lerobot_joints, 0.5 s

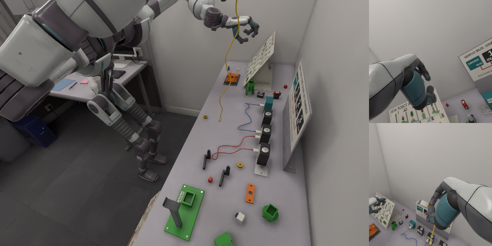R joints 132 57 -73 106 96 -58 47, 718 -124 1395, 8 55 -83, 93 25 26, 0, tips 24 48 133, 28 66 135, 9 54 86. L joints 161 70 -142 128 16 -55 98, 741 357 1120, 57 8 -82, -81 -11 -58, 8, tips 24 -38 133, 26 -78 135, 8 -54 93. Torso joints 446. Base. Camera 814 -751 1483, -34 66 -67, 92 37 -11
{"right_j1.pos": 132.0, "right_j2.pos": 56.8, "right_j3.pos": -72.7, "right_j4.pos": 106.2, "right_j5.pos": 96.4, "right_j6.pos": -57.8, "right_j7.pos": 47.4, "right_grip.pos": 0, "right_thumb_x.pos": 24.2, "right_thumb_y.pos": 47.7, "right_thumb_z.pos": 133.4, "right_index_x.pos": 28.0, "right_index_y.pos": 65.8, "right_index_z.pos": 135.2, "right_middle_x.pos": 8.6, "right_middle_y.pos": 54.4, "right_middle_z.pos": 85.7, "left_j1.pos": 160.8, "left_j2.pos": 70.3, "left_j3.pos": -142.5, "left_j4.pos": 128.1, "left_j5.pos": 15.6, "left_j6.pos": -55.3, "left_j7.pos": 97.6, "left_grip.pos": 6, "left_thumb_x.pos": 24.5, "left_thumb_y.pos": -38.1, "left_thumb_z.pos": 133.1, "left_index_x.pos": 26.5, "left_index_y.pos": -78.2, "left_index_z.pos": 134.9, "left_middle_x.pos": 8.1, "left_middle_y.pos": -54.2, "left_middle_z.pos": 92.6, "t1.pos": 445.9, "forward.pos": 0.0, "left.pos": 0.0, "turn_left.pos": 0.0}

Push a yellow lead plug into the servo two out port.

{"right_j1.pos": 135.0, "right_j2.pos": 48.6, "right_j3.pos": -74.2, "right_j4.pos": 111.4, "right_j5.pos": 96.8, "right_j6.pos": -59.7, "right_j7.pos": 57.2, "right_grip.pos": 0, "right_thumb_x.pos": 24.9, "right_thumb_y.pos": 51.0, "right_thumb_z.pos": 131.7, "right_index_x.pos": 28.6, "right_index_y.pos": 62.5, "right_index_z.pos": 133.5, "right_middle_x.pos": 8.6, "right_middle_y.pos": 54.5, "right_middle_z.pos": 85.3, "left_j1.pos": 161.1, "left_j2.pos": 70.4, "left_j3.pos": -142.4, "left_j4.pos": 128.1, "left_j5.pos": 15.8, "left_j6.pos": -55.3, "left_j7.pos": 97.3, "left_grip.pos": 6, "left_thumb_x.pos": 24.6, "left_thumb_y.pos": -38.6, "left_thumb_z.pos": 133.0, "left_index_x.pos": 26.4, "left_index_y.pos": -77.8, "left_index_z.pos": 134.9, "left_middle_x.pos": 8.1, "left_middle_y.pos": -54.8, "left_middle_z.pos": 92.0, "t1.pos": 444.4, "forward.pos": 0.1, "left.pos": 0.0, "turn_left.pos": 0.0}
